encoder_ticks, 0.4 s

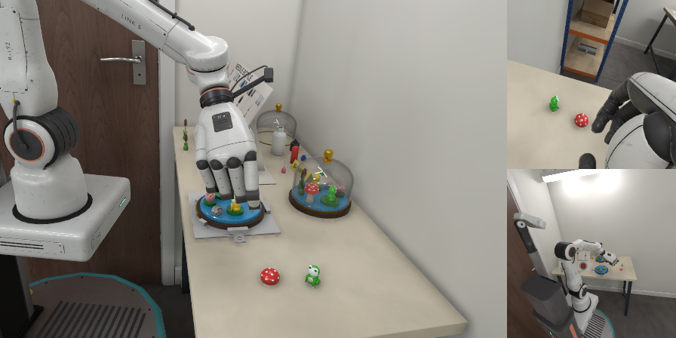R joints 2 -10 128 -63 57 101, 537 -131 884, 32 4 -95, 12 -99 0, 19, tips 24 38 154, 24 95 156, 9 62 105, -14 57 94, -30 55 85. Torso joints 335. Base. Camera 520 -749 1233, 2 91 -42, 100 3 9
2067,1936,3501,1331,2699,3198,19,24,38,154,24,95,156,9,62,105,-14,57,94,-30,55,85,335,0,0,2048

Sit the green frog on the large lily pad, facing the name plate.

2222,2037,3435,1395,2417,3076,19,24,38,154,24,95,156,9,62,105,-14,57,94,-30,56,85,335,0,0,2048
